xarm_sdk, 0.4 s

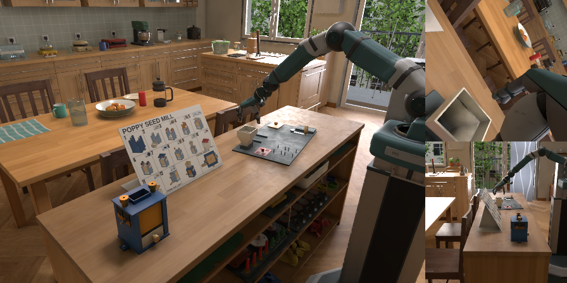R -42 -699 960, -24 -4 -97, 17 -99 0, 86, tips 15 -5 124, 23 94 128, 6 99 125. Base. Camera 1105 105 1474, -67 -61 -42, -68 74 1
arm.set_servo_cartesian([-41.9, -699.1, 959.8, 180.0, 14.2, 9.6])
arm.set_gripper_position(760)
arm.move_thumb(14.7, -4.5, 123.9)
arm.move_index(23.2, 94.1, 127.6)
arm.move_middle(6.4, 98.5, 125.0)
base.move(0.0, 0.0, 0.0)

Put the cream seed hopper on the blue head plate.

arm.set_servo_cartesian([-36.8, -701.6, 924.2, 180.0, 14.2, 10.1])
arm.set_gripper_position(758)
arm.move_thumb(14.6, -4.4, 124.0)
arm.move_index(23.6, 98.4, 125.3)
arm.move_middle(6.5, 98.3, 125.0)
